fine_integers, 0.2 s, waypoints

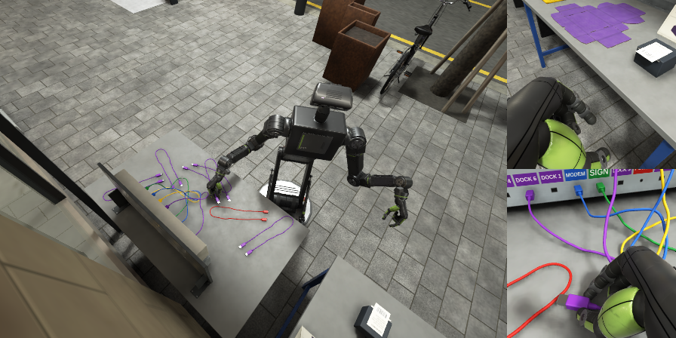R 347 -501 27, 52 31 -79, 52 -86 0, 3, tips 15 34 124, 16 60 125, 7 44 64, -10 41 57, -22 41 52. L 395 453 179, 39 -45 -80, -75 -67 1, 18, tips 15 -23 124, 15 -70 125, 6 -43 74, -10 -41 66, -22 -39 60. Base. Camera 984 -277 1310, -57 -2 -82, -15 99 8
34711,-50059,2746,-27191,-7565,-9259,253,1546,3439,12415,1616,5992,12541,656,4393,6396,-969,4116,5702,-2161,4085,5177,39533,45274,17865,25143,-11195,8287,1839,1531,-2347,12431,1537,-7032,12534,636,-4339,7408,-1014,-4058,6583,-2161,-3880,5972,0,0,0

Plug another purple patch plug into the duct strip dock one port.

34715,-50057,5187,-27188,-7573,-9272,0,1685,4868,11913,1850,4575,12029,654,4491,6289,-1069,4216,5602,-2161,4185,5077,39524,45283,17865,25145,-11195,8284,1873,1542,-2315,12421,1542,-7070,12544,632,-4337,7386,-1016,-4061,6599,-2101,-3889,5911,1,-7,-2
